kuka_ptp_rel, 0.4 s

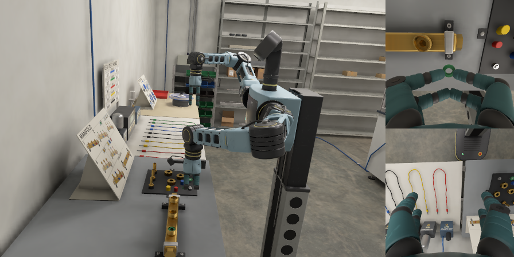R joints -3 119 23 120 -55 91 127, 363 -306 300, 0 0 -100, 0 100 0, 112, tips 19 -66 131, 19 66 131, -19 66 131, -19 -66 131. L joints 106 74 -119 129 -95 76 -34, 365 265 82, 0 -1 -100, 2 -100 1, 11, tips 19 12 108, 19 -15 108, -19 -6 107, -19 6 107. Torso joints 752. Base. Camera 396 1271 639, -2 -95 -30, -100 0 7

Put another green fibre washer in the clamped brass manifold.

R: PTP_REL {A1 -0.06, A2 0.05, A3 0.03, A4 -0.06, A5 0.02, A6 -0.01, A7 -0.04}
L: PTP_REL {A1 0.85, A2 9.83, A3 3.15, A4 -8.33, A5 1.47, A6 4.73, A7 -17.67}
L: GRIP(0.0)
